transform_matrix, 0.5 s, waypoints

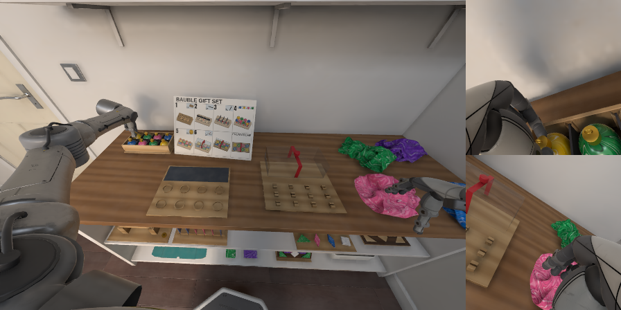R 478 -400 959, 0 0 -100, 100 0 0, 104, tips 9 -10 133, 25 112 135, 6 113 135, -11 113 131. L 726 746 859, 0 0 -100, -82 -57 0, 4, tips 17 -36 122, 19 -65 123, 6 -47 78, -11 -44 69. Base. Head 14 42. Camera 136 21 1372, 72 18 -67, 24 -97 0
right matrix: 0.000 1.000 -0.003 0.478 1.000 0.000 -0.002 -0.400 -0.002 -0.003 -1.000 0.959; gripper: 0.104; thumb: 0.009 -0.010 0.133; index: 0.025 0.112 0.135; middle: 0.006 0.113 0.135; ring: -0.011 0.113 0.131
left matrix: 0.566 -0.824 0.005 0.726 -0.824 -0.566 -0.005 0.746 0.007 -0.001 -1.000 0.859; gripper: 0.004; thumb: 0.017 -0.036 0.122; index: 0.019 -0.065 0.123; middle: 0.006 -0.047 0.078; ring: -0.011 -0.044 0.069
base: 0.000 0.000 0.000
head: 0.244 0.733

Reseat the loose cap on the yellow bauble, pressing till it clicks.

left matrix: 0.566 -0.824 0.005 0.725 -0.824 -0.566 -0.005 0.747 0.007 -0.002 -1.000 0.862; gripper: 0.000; thumb: 0.017 -0.041 0.121; index: 0.019 -0.060 0.122; middle: 0.007 -0.047 0.073; ring: -0.010 -0.044 0.064
